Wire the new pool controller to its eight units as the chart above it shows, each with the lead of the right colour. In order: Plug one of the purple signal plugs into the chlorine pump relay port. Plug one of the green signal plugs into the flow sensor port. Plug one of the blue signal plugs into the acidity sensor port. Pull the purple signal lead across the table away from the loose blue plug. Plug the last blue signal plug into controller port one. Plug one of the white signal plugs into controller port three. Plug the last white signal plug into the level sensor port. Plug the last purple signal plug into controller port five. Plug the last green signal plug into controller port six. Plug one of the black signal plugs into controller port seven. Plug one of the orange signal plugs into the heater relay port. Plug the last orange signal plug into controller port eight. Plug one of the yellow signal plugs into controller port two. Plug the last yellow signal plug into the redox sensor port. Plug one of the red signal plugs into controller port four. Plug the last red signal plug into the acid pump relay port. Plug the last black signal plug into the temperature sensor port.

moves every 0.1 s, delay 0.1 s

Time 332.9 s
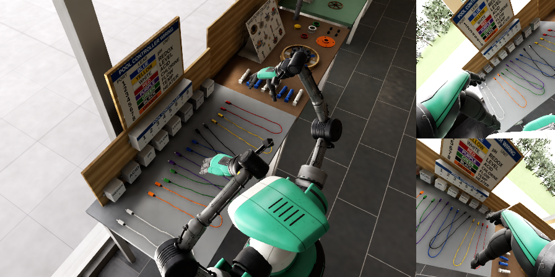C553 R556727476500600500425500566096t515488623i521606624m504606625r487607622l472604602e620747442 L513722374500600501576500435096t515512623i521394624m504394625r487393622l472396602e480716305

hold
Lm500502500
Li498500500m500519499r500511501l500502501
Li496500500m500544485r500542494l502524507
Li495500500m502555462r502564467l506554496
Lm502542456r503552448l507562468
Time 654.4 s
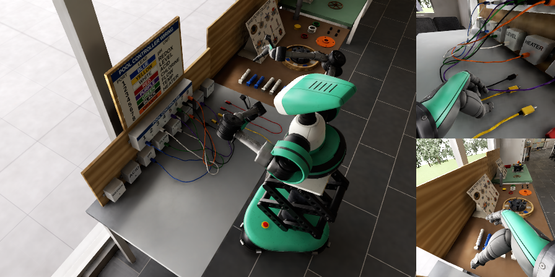C553 R573778605440571537553500585096t515488623i521606624m504606625r487607622l472604602e668771579 L526839526454579540563498577013t515472624i515433625m507456574r490460566l479461560e523767463

L484499514
L484499514e500506501
L484499513e499508500
L483499513e499510500
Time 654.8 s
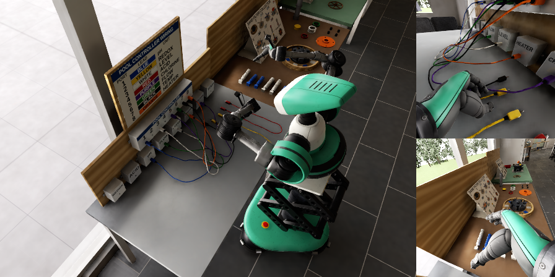C553 R573777605440571537553500585096t515488623i521606624m504606625r487607622l472604602e668770579 L518839532454579540563498577013t515472624i515433625m507456574r490460566l479461560e524769463

L484500513e499513500
L488501510e499513500
L493502506e499510500
L497502503e499506500
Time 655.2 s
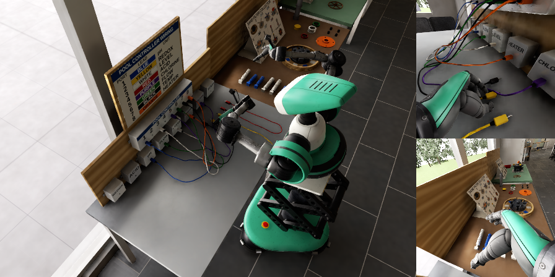C553 R573778605440571537553500585096t515488623i521606624m504606625r487607622l472604602e668770579 L512839536454580539563498578013t515472624i515433625m507456574r490460566l479461560e523773463

Li499501500
hold
hold
hold
L500501500
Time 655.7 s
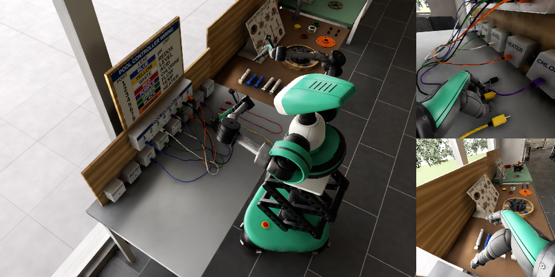C553 R573777605440571537553500585096t515488623i521606624m504606625r487607622l472604602e668771579 L512839537454579540563498577013t515472624i515434625m507456574r490460566l479461560e523775463

L500503500
hold
hold
L498500497t499495500i500505500
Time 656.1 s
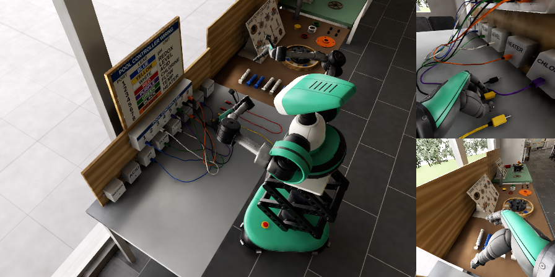C553 R573777605440571537553500585096t515488623i521606624m504606625r487607622l472604602e668771579 L512839537453579540563498577012t516472624i515434625m507456574r490460566l479461560e523775464

L496499496
L496499497
Lt500496500i501505500
Lt500496500i501505500
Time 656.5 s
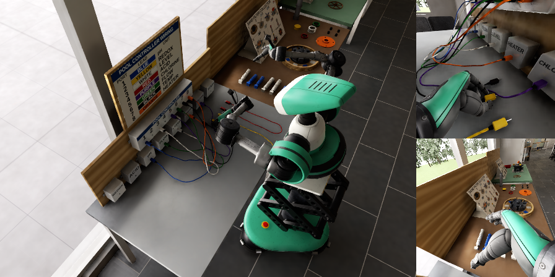C553 R573778605440571537553500585096t515488623i521606624m504606625r487607622l472604602e668771579 L511839536454579540563498577006t515468624i515438625m507456574r490460566l479461560e522775462

Lt500496500i501505500
Lt500496499i500505499
Lt501489497i502511497m500500498r500500498l500499498
Lt502483494i503517493m500500497r500500497l501500497
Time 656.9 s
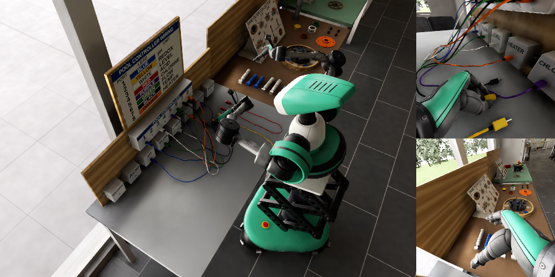C553 R573778605440571537553500585096t515488623i521606624m504606625r487607622l472604602e668771579 L511839536454579540563498577003t515466625i516441626m507456574r490460566l479461560e522775462

Lt502482494i503518493m500500497l501500497
Lm500500497r500500497l501499497
Lm500500497r500500497l501500497
Lm500500497l500500498
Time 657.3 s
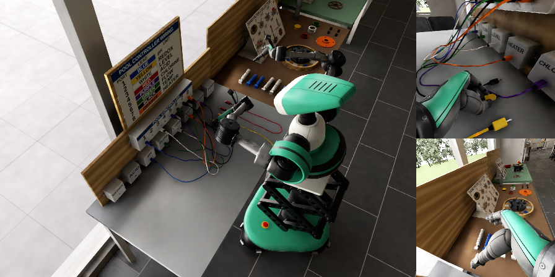C553 R573778605440571537553500585096t515488623i521606624m504606625r487607622l472604602e668771579 L511839536454579540563498577002t515466625i516442626m507456570r490460562l479460556e522775462

L501500499m500500497r500500497l500500498
L505499495
L510499491m500500497r500499497l500499498
L514498488
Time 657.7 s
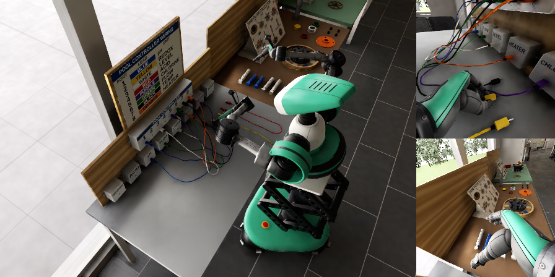C553 R573778605440571537553500585096t515488623i521606624m504606625r487607622l472604602e668771579 L512839534454579540563498577002t515466625i516442626m507456567r490460559l479460553e522775462

L516498487
L516497486m500499497r500499499l500499499
L517498485e499494498
L517498485e501488500
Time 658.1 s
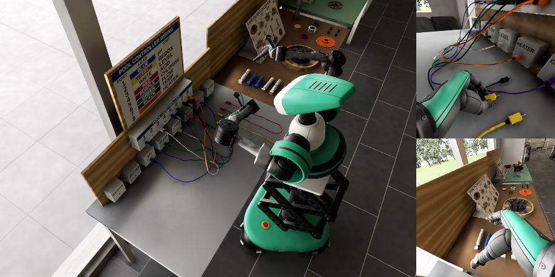C553 R573778605440571537553500585096t515488623i521606624m504606625r487607622l472604602e668771579 L519838529454579540563498577002t515466625i516442626m507455564r490459557l478459552e521774460

L517497486r499499499l500499499e503484502
L513487489e505476502
L509475491e507466500
L505461495e508459496
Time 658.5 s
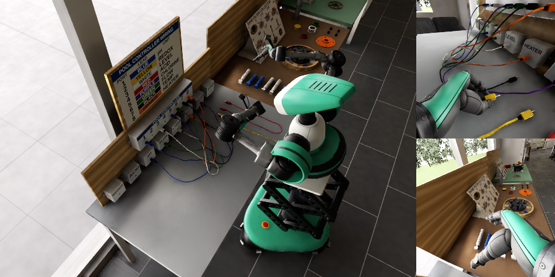C553 R573778605440571537553500585096t515488623i521606624m504606625r487607622l472604602e668771579 L525835524454579540564498577002t515466625i516442626m507455563r490458556l478458551e522767461

L502453497e509456493
L500448498e513451488
L499446499500499500500e513456486
L500450499e513464486
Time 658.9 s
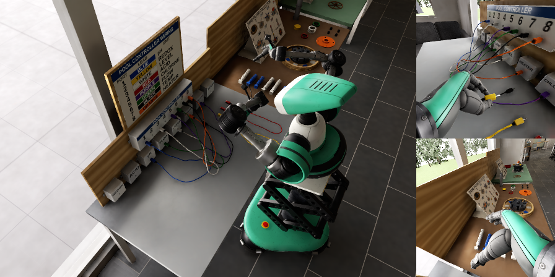C553 R573778605440571537553500585096t515488623i521606624m504606625r487607622l472604602e668770579 L526815522454579541564498577002t515466625i516442626m507455563r490458556l478458551e526748457

L500454499e513468486
L499461499e510476487
L500468499e509481490
L500478499e509485493
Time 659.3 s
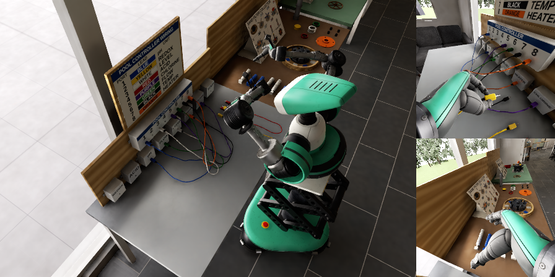C553 R573778605440571537553500585096t515488623i521606624m504606625r487607622l472604602e668770579 L526796522454579540563498577002t515466625i516442626m507455563r490458556l478458551e531734451

L500485500e510487496
L500493500e506493498
hold
hold
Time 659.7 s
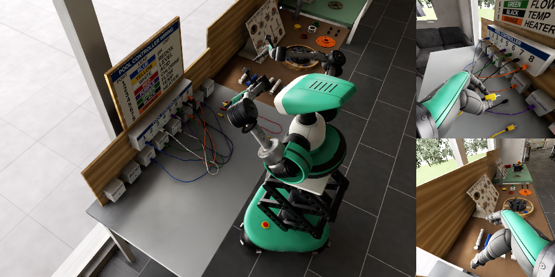C553 R573778605440571537553500585096t515488623i521606624m504606625r487607622l472604602e668770579 L526791522454579540563498577002t515466625i516442626m507455563r490458556l478458551e534729449

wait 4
L500498499
L500490499
L500480499
L500466499
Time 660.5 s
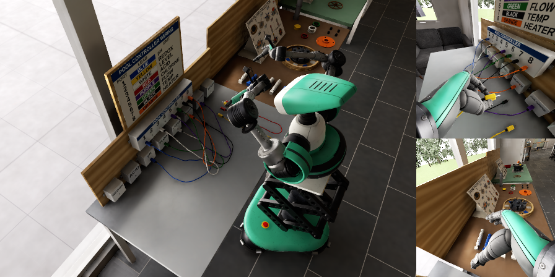C553 R573778605440571537553500585096t515488623i521606624m504606625r487607622l472604602e668770579 L526788522454579540564498577002t515466625i516442626m507455563r490458556l478458551e534728448

L499455499
L496450495500499499500
L491452489
L480464479500498500500
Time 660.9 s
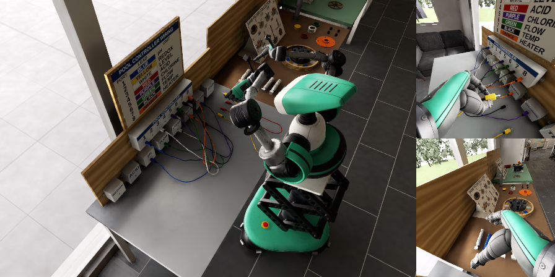C553 R573778605440571537553500585096t515488623i521606624m504606625r487607622l472604602e668770579 L525770520454580540563497578002t515466625i516442626m507455563r490458556l478458551e536724443

L470479470e492495466
L465494465500497500500
L464503463500497500500
L464507463500497500500
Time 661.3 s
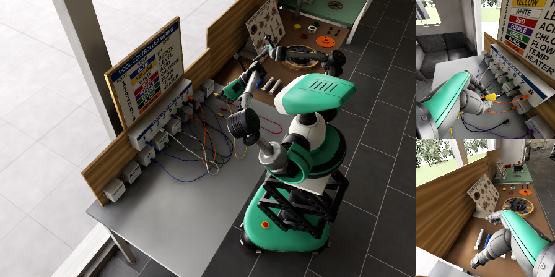C553 R573778605440571537553500585096t515488623i521606624m504606625r487607622l472604602e668770579 L512762507453579538560497580002t515466625i516442626m507455563r490458556l478458551e533722429

L464507464500497500500
L464507464499497500500
L464507464499497500500e493511465
L464506464500497500500
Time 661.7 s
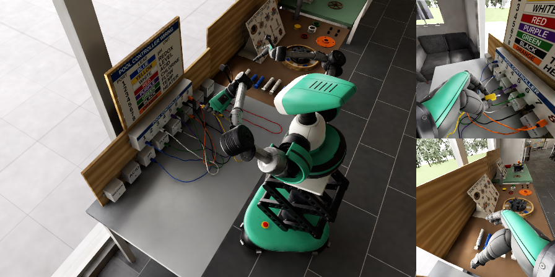C553 R573778605440571537553500585096t515488623i521606624m504606625r487607622l472604602e668770579 L496765491451579536557498582002t515466625i516442626m507455563r490458556l478458551e527727413

L465507464500497500500
L465510465500497500500
L465514466500497500500
L465520469500497500500
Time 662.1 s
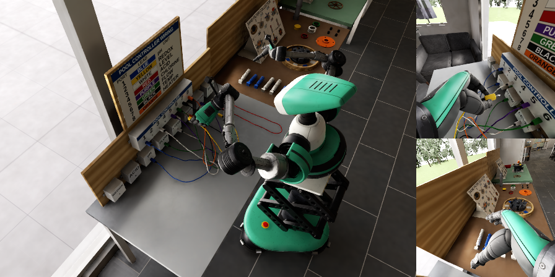C553 R573777605440571537553500585096t515488623i521606624m504606625r487607622l472604602e668770579 L481769476450580534554498584002t515466625i516442626m507455563r490458556l478458551e525734398

L467527471500497500500
L469532475
L471535478e494526484
L470534484500499500500
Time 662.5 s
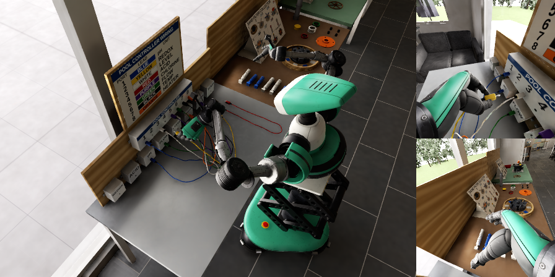C553 R573778605440571537553500585096t515488623i521606624m504606625r487607622l472604602e668770579 L466781464449580532551498586002t515466625i516442626m507455563r490458556l478458551e522743388

L468531490500498500500
L469520501
L472510510
L478502513
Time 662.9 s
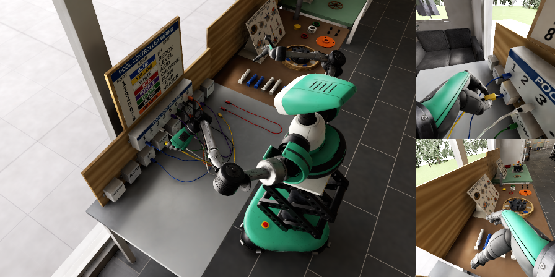C553 R573777605440571537553500585096t515488623i521606624m504606625r487607622l472604602e668770579 L454791460449580531550498587002t515466625i516442626m507455563r490458556l478458551e520750387

L483500511
L490499507
L495499504
L498498502
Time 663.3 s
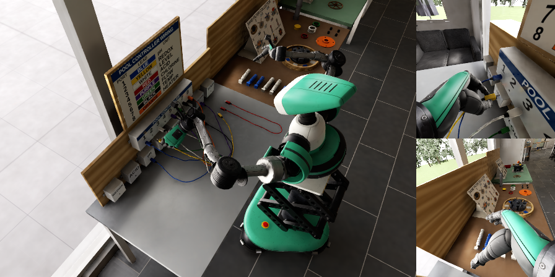C553 R573778605440571537553500585096t515488623i521606624m504606625r487607622l472604602e668770579 L447793465449580531550498587002t515466625i516442626m507455563r490458556l478458551e517750393

L499499502
hold
hold
hold
hold
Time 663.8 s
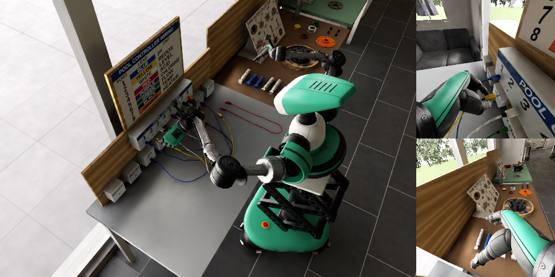C553 R573778605440571537553500585096t515488623i521606624m504606625r487607622l472604602e668770579 L446792465448580531550498587002t515466625i516442626m507455563r490458556l478458551e517749394

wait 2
L497496500500501502500
L495493501501502503500
L494492502501502503500
L495493502500501503500
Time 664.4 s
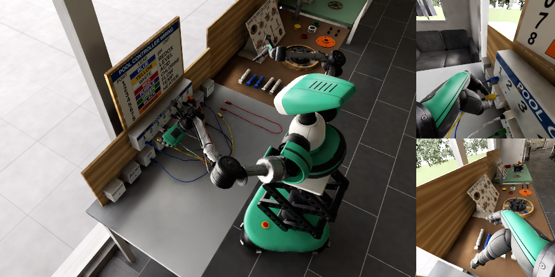C553 R573778605440571537553500585096t515488623i521606624m504606625r487607622l472604602e668770579 L445791466447578533551499586002t515466625i516442626m507455563r490458556l478458551e517749394

hold
hold
L500499500
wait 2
L500500500
hold
L499500501500500499500
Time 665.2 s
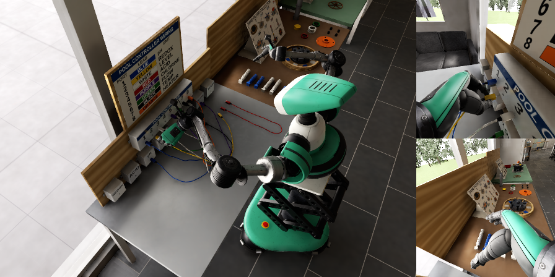C553 R573778605440571537553500585096t515488623i521606624m504606625r487607622l472604602e668770579 L443789466445577533552500586002t515466625i516442626m507455563r490458556l478458551e517749394

L497499502499500497500
L497499502499499497500
L498500502499499498500
L498500502
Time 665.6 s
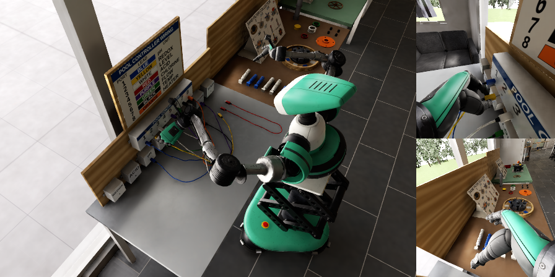C553 R573778605440571537553500585096t515488623i521606624m504606625r487607622l472604602e668770579 L443789467448579532551499586002t515466625i516442626m507455563r490458556l478458551e516749396

L497500502
L496500502
L496499502
L496499503500499500500
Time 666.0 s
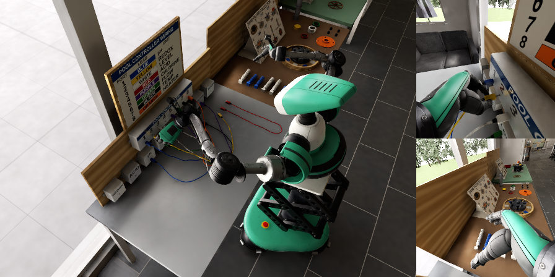C553 R573778605440571537553500585096t515488623i521606624m504606625r487607622l472604602e668770579 L441789468448580531551499586002t515466625i516442625m507455563r490458556l478458551e516749398

L496500503
L497500503
hold
hold
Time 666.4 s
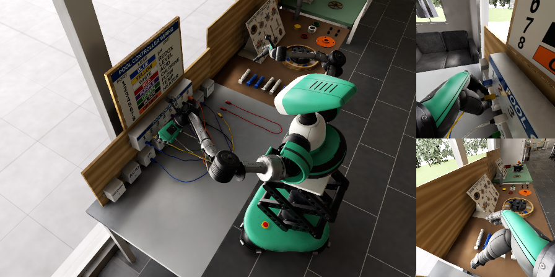C553 R574777605440571537553500585096t515488623i521606624m504606625r487607622l472604602e668770579 L440789468448580531550499587002t514465624i516442626m507455563r490458556l478458551e516748400

hold
L496501503500499500500t505474489i505525488m500500501l501501501
L494501505t507463481i508536480
L494501506499498500500t507462480i508537478
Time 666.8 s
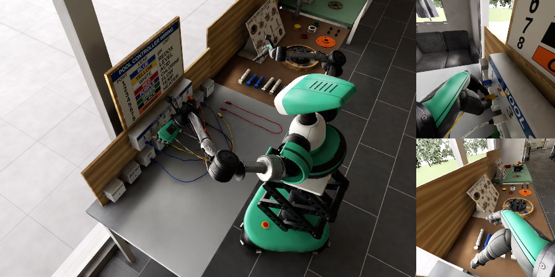C553 R574777605440571537553500585096t515488623i521606624m504606625r487607622l472604602e668770579 L440789469448580530549499587001t514465624i516442625m507455563r490458556l478458551e515748400

L495501507499498501500
L495502508500498501500m500500499l500499499
L494502508500498501500t508464481
L494502507
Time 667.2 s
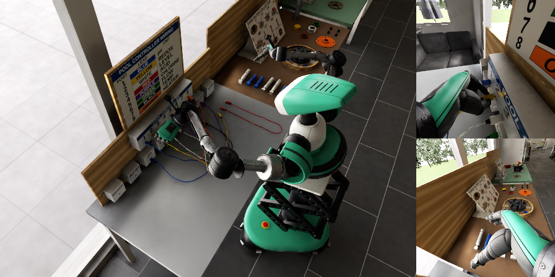C553 R574777605440570537553500585096t515488623i521606624m504606625r487607622l472604602e668770579 L439789470446580527546500589000t513463624i516441626m507455563r490458556l478458551e515748404

L495503505500499500500
L496502504
L495501504
hold
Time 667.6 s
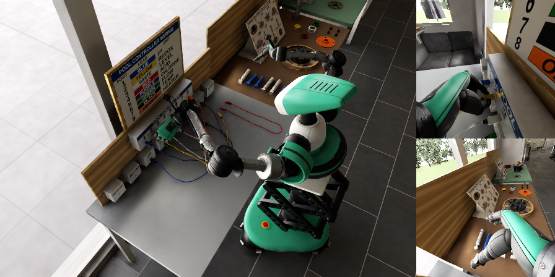C553 R574777605440570537553500585096t515488623i521606624m504606625r487607622l472604602e668770579 L438789470446580526544501590000t513463623i516441626m507455563r490458556l478458551e514748406

hold
L497501502500502500500
L499501501501504500500
L499501499501505500500t509465481r500499500e503498490
L499500499501506500500
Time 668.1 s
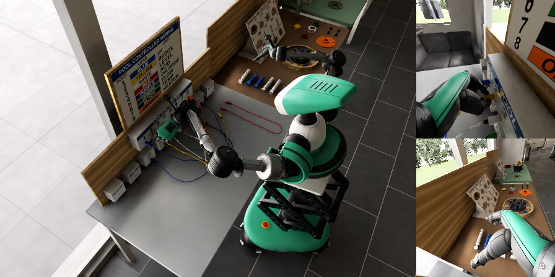C553 R574777605440571537553500585096t515488623i521606624m504606625r487607622l472604602e668770579 L438789470447580528546500589000t513463624i516441626m507455563r490458556l478458551e514748404

L500499499
L501499499
hold
hold
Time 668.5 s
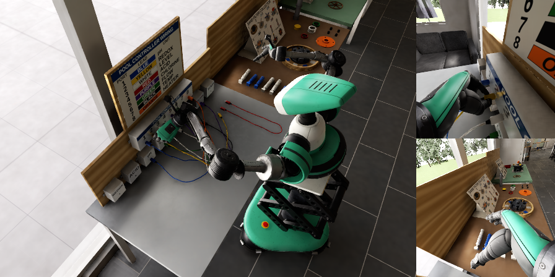C553 R573778605440571537553500585096t515488623i521606624m504606625r487607622l472604602e668770579 L439789470448580531551500586000t515464624i516442626m507455563r490457556l478458551e515748401

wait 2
L500499500t505472487i506530485
Lt502490497i502511497
Lt500501500i500499500
Lt500501500i500499500
L499500500t500501500i499498500
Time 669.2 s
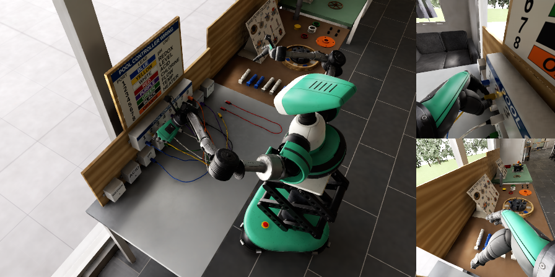C553 R573777605440571537553500585096t515488623i521606624m504606625r487607622l472604602e668770579 L439789470448580531551500586002t515465624i516441626m507455563r490457556l478458551e515748401

Lt500501499i499498499
Lt500505499i499495499m500500502r500501501l500501501
Lt501508500i500494500r500500503
Lt500506500i500496500m500501507r500501505l500501504
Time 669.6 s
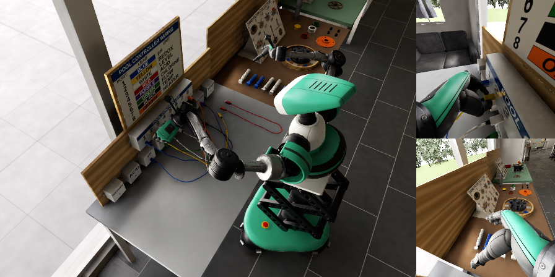C553 R573778605440571537553500585096t515488623i521606624m504606625r487607622l472604602e668770579 L438789470448580531551500586006t515467624i515439626m507455563r490457556l478458551e515748401

Lt500502501m500501504r500501503l501503505
L501499499m499501507r500502506l501502506
Lm499500505
L503496498m499500505r500501504l500499503
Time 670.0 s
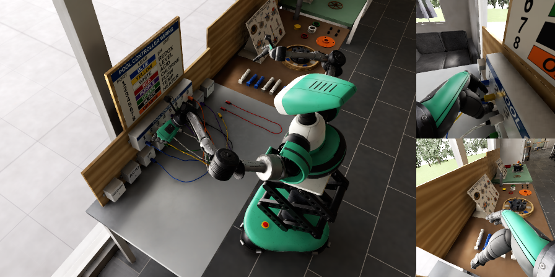C553 R573778605440571537553500585096t515488623i521606624m504606625r487607622l472604602e668770579 L438789470448580531551500586013t515473624i515434625m507456569r490459561l478461556e515748401

L506492497m500500502r500500502l500500502
L512485494m500500502
L518480489r500500501
L525482484
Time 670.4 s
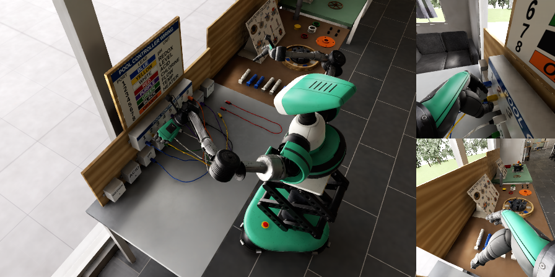C553 R573778605440571537553500585096t515488623i521606624m504606625r487607622l472604602e668770579 L441786468448580531551500586013t515473625i515433625m506457573r490459565l478461559e516747399

L530488481
L526493484
L518496489
L510498495
